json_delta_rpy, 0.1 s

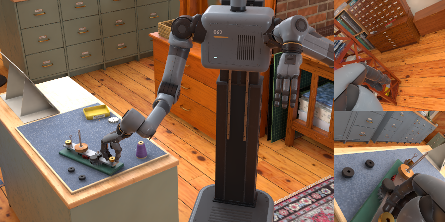R 502 -427 73, 0 0 -100, -28 -96 0, 24, tips 18 27 123, 25 67 124, 6 67 124, -13 42 59. L 564 218 443, 0 1 -100, -100 1 0, 96, tips 17 13 122, 29 -106 123, 6 -107 125, -18 -107 121. Base. Camera 1977 253 1094, -85 -26 -45, -27 96 -3

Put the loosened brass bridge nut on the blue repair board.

{"right": {"grip": 0.20, "thumb": {"thumb_x": -1.1, "thumb_y": 3.7, "thumb_z": 0.1}, "index": {"index_x": 0.3, "index_y": -3.3, "index_z": -0.1}, "middle": {"middle_x": 0.0, "middle_y": -4.1, "middle_z": 0.0}, "ring": {"ring_x": 0.0, "ring_y": -2.0, "ring_z": 7.9}}}
